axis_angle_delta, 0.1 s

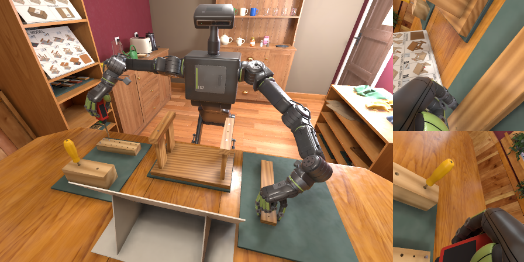R 411 -445 984, -2 -17 -98, 91 -41 5, 35, tips 3 20 123, 21 68 125, 5 72 126, -12 76 121, -28 79 109. L 628 309 799, 39 -1 -92, 1 100 0, 30, tips 14 -15 124, 15 -76 125, 6 -45 63, -10 -43 56, -22 -42 51. Base. Camera 1055 164 1397, -81 -20 -56, -24 97 0

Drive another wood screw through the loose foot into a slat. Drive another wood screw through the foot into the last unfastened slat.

right position: -0.1 -0.1 -0.1; rotation: 0.24 -0.97 0.00 2.1; gripper: 2.0; thumb: 0.5 3.1 -0.9; index: 0.0 -1.4 -0.4; middle: 0.0 -0.9 -0.3; ring: 0.0 -0.4 0.0; little: 0.0 0.0 0.0
left position: 0.0 0.1 -0.2; rotation: 0.79 0.61 0.03 0.2; gripper: 1.6; thumb: 0.0 -0.1 0.0; index: 0.0 0.0 0.1; middle: 0.0 0.0 0.0; ring: 0.0 0.0 0.0; little: 0.1 0.0 0.0
